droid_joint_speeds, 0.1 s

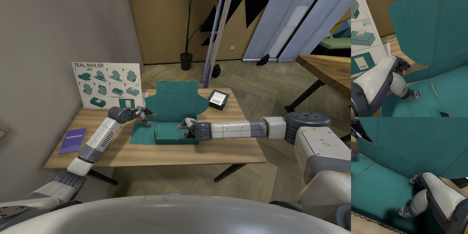R joints 67 37 -104 113 17 -61 106, 492 -51 798, 5 26 -97, 100 -1 5, 80, tips 20 -1 124, 21 93 126, 5 94 125, -11 93 121, -27 96 107. L joints 19 31 -24 98 41 -57 34, 577 165 809, 1 -47 -88, -100 -1 -1, 77, tips 15 -1 124, 21 -92 125, 4 -92 126, -13 -92 121, -27 -91 108. Torso joints 697. Base. Head 0 52. Camera 120 2 1402, 62 0 -79, 0 -100 0

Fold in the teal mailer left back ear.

[0.00, 0.00, 0.00, 0.00, 0.00, 0.00, 0.00, 0.18, 0.000, 0.000, 0.000, 0.000, 0.000, 0.000, 0.000, 0.000, 0.000, 0.000, 0.000, 0.000, 0.000, 0.000, 0.000, -0.42, 0.17, 0.10, 0.51, -0.11, -0.01, 0.19, 0.20, 0.000, 0.000, 0.000, 0.000, 0.000, 0.000, 0.000, 0.000, 0.000, 0.000, 0.000, 0.000, 0.000, 0.000, 0.000, 0.000, 0.000, 0.000, 0.00, 0.00, 0.00]
